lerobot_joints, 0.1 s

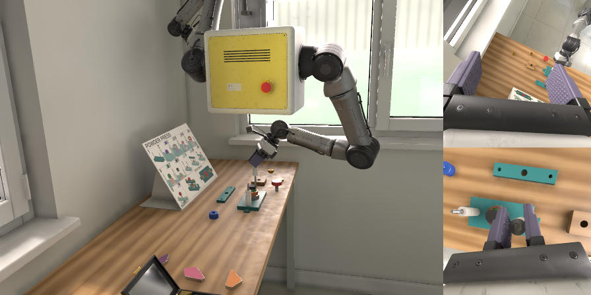R joints 22 22 -77 123 -132 69 -31, 182 77 150, -27 60 -75, 91 40 0, 21. L joints 150 -5 125 113 -111 -100 37, 419 361 616, 33 -75 -57, -91 -40 0, 94. Torso joints 534. Base. Camera -1312 -434 620, 89 39 -25, 39 -92 -4
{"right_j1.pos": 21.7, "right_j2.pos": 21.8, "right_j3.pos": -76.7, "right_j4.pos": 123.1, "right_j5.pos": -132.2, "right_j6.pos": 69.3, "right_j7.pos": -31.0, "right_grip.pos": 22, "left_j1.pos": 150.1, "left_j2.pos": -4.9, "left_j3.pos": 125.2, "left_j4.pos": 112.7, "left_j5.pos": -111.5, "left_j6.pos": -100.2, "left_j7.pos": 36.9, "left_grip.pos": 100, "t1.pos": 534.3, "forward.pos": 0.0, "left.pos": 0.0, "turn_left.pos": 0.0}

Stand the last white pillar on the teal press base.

{"right_j1.pos": 20.5, "right_j2.pos": 22.1, "right_j3.pos": -77.6, "right_j4.pos": 119.1, "right_j5.pos": -132.6, "right_j6.pos": 65.8, "right_j7.pos": -34.2, "right_grip.pos": 14, "left_j1.pos": 150.1, "left_j2.pos": -4.9, "left_j3.pos": 125.2, "left_j4.pos": 112.7, "left_j5.pos": -111.5, "left_j6.pos": -100.2, "left_j7.pos": 36.9, "left_grip.pos": 100, "t1.pos": 534.3, "forward.pos": -0.1, "left.pos": 0.0, "turn_left.pos": 0.0}
